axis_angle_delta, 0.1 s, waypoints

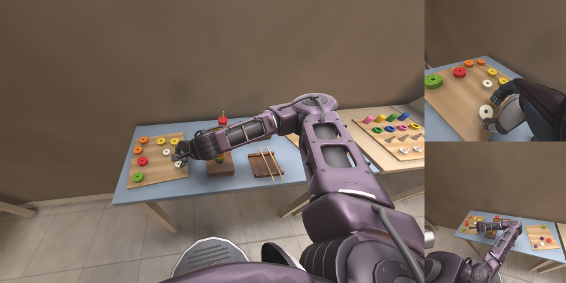R 435 40 907, -7 37 -93, 98 19 0, 32, tips 13 17 104, 20 61 105, 5 61 105, -8 34 56, -18 33 50. Base. Camera 127 -18 1352, 64 -13 -76, -20 -98 0

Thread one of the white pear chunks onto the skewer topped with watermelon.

position: -0.2 0.9 -2.0; rotation: 0.30 -0.08 -0.95 0.6; gripper: 3.2; thumb: 0.0 0.0 0.0; middle: 0.0 0.0 0.0; ring: 0.0 0.0 0.0; little: 0.1 0.0 0.0
base: 0.0 0.0 0.0
